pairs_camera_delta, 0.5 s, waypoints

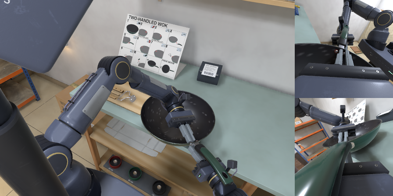R 175 197 794, -45 -58 67, 85 -5 53, 7. L 167 161 804, 32 78 -53, -89 6 -45, 8. Base. Camera 746, 0 -74 -67

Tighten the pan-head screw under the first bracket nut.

R: position x=+0 y=-1 z=+0 grip=-3 | L: position x=-5 y=+2 z=-1 rotation rx=+15.7 ry=+50.1 rz=-25.2 grip=-2 | base forward=+0 left=+0 turn_left=+0.0
